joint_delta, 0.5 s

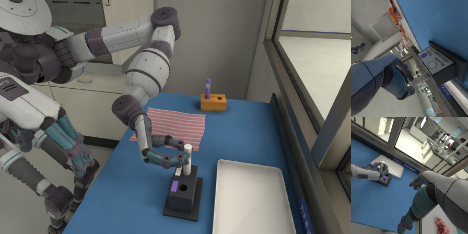R joints 143 75 -70 129 86 -94 53, 582 -313 1107, 0 0 -100, 100 0 0, 119, tips 21 -14 152, 34 130 154, 9 130 155. L joints 144 28 -118 124 -10 -62 29, 778 -96 974, 100 8 -3, -8 100 0, 15, tips 22 -38 153, 34 -74 155, 10 -74 154. Torso joints 268. Base. Camera 913 -521 1411, -29 77 -57, 94 35 0

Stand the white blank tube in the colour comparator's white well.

R501499501500501499500500t500500500i500500500m499500500 L493496491498485494508485t502482494i499508497m499509496 T499 B500500500
